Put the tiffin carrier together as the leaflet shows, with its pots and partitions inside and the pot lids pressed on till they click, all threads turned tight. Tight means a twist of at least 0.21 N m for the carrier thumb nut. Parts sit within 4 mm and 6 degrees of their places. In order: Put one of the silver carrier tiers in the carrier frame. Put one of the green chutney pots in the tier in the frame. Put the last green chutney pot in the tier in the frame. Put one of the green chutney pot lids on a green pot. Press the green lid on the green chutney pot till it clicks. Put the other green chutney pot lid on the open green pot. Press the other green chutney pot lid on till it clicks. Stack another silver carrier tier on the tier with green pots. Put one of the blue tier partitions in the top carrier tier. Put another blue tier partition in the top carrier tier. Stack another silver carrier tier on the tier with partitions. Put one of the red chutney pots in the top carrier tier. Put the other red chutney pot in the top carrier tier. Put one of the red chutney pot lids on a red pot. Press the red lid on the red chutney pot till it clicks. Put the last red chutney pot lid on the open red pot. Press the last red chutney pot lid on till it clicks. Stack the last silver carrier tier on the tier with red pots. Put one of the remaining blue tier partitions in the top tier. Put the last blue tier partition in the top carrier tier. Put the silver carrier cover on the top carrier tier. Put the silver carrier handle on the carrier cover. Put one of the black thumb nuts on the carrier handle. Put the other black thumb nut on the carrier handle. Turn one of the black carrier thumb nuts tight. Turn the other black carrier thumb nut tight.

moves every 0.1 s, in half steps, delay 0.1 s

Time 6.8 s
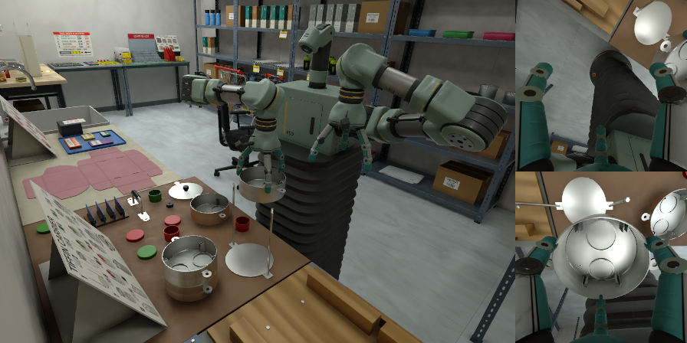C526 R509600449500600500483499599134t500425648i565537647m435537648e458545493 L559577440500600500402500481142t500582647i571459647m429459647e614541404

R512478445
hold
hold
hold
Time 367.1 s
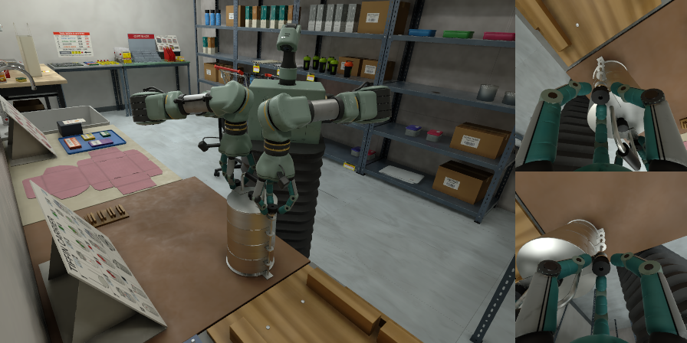C526 R487602446500600500521500598034t500475647i521512647m478513646e423556470 L513602413500600500422500438033t500525647i521488646m479488647e575543447

Rt500505500m504498500 Lt500495500i496502500m504502500
Rt500505500i495497500m502499500 Lt500495500i500499500m505502500
Rt500504499i494497498m505497498 Lt500499500i497502499m503501499
Rt500509495i487493493m513492493 Lt500493497i489506495m510505495
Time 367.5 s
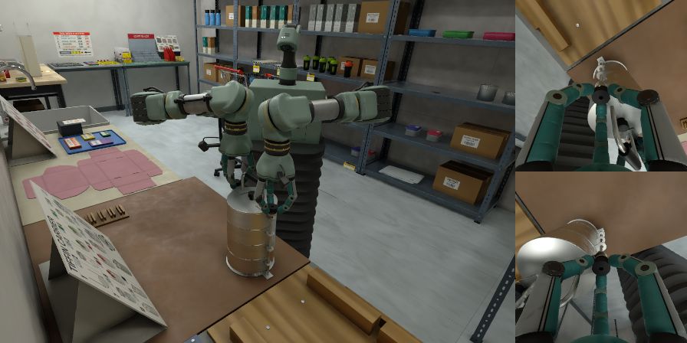C526 R487602446500600500521500598024t500480647i517510648m483510647e423556470 L513602413500600500422500438025t500519647i518489647m482489647e575542447

Rt500512494i484491490m517490491 Lt500489494i483510491m515509491
Li483510491
R502496502500506500500t500511495i485492492 L502498502500516500500
R502496502500514500500m515491492 L502496500500544500500
